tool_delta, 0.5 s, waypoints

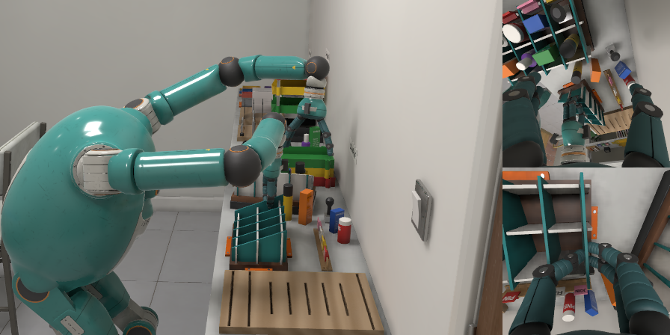R 67 678 1651, -1 100 10, -1 -10 100, 0, tips 0 -8 144, 12 7 146, -12 7 146. L 180 552 1782, -9 98 -15, 86 -1 -51, 126, tips 0 75 145, 12 -74 147, -12 -74 146. Base. Camera 754, 1 33 94, 100 -2 0

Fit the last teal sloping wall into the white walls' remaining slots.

R500498520t500522488i500482491m500483491 Lt500500500i500500500m500500500 B500500500
